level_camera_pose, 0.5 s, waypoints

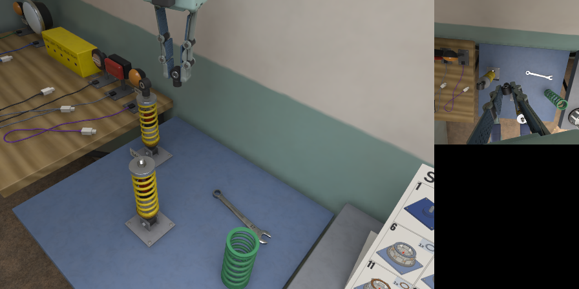R -59 290 543, 0 100 0, 93 0 -36, 23. Base. Camera 569, 4 66 75, 100 -6 0
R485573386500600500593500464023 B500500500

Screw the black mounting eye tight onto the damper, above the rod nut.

R485559369500600499598500521017
